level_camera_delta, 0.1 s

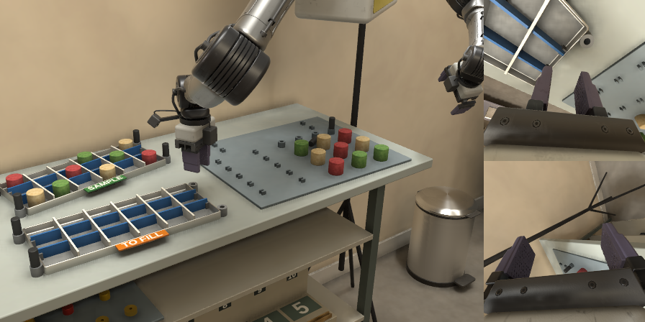R 585 485 1508, -7 69 72, 23 71 -67, 94. L -105 547 1188, 0 100 0, 45 0 89, 34. Base. Camera 644, 0 42 91, 100 0 0

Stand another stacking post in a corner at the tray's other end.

R500500500500500500500 L544501547500500500500 B500500500
